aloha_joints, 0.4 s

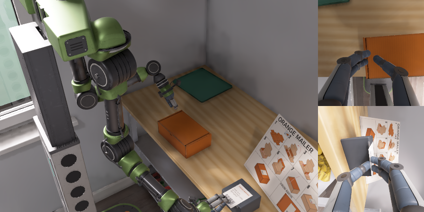R joints 72 -13 85 47 -67 -91, 378 -471 77, 99 3 -10, 10 0 99, 0, tips 0 -7 145, 12 6 146, -12 6 147. L joints -10 -6 112 35 -86 91, 487 100 156, 34 3 -94, -8 -99 -6, 8, tips 0 14 146, 12 -9 147, -12 -13 147. Torso joints 742. Base. Camera -259 -1206 1296, 36 71 -60, 87 -49 -6
[-0.166, -0.096, 1.962, 0.614, -1.496, 1.590, 0.06, 0.000, 0.014, 0.146, 0.012, -0.009, 0.147, -0.012, -0.013, 0.147, 1.260, -0.220, 1.485, 0.817, -1.161, -1.594, 0.00, 0.000, -0.007, 0.145, 0.012, 0.006, 0.146, -0.012, 0.006, 0.147, 0.742, 0.000, 0.000, 0.000]

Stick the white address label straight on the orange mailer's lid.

[-0.167, -0.096, 1.963, 0.614, -1.496, 1.591, 0.00, 0.000, 0.006, 0.146, 0.012, -0.005, 0.146, -0.012, -0.006, 0.147, 1.272, -0.228, 1.504, 0.804, -1.173, -1.594, 0.00, 0.000, 0.005, 0.138, 0.012, -0.005, 0.142, -0.012, -0.006, 0.142, 0.742, 0.000, 0.000, 0.000]
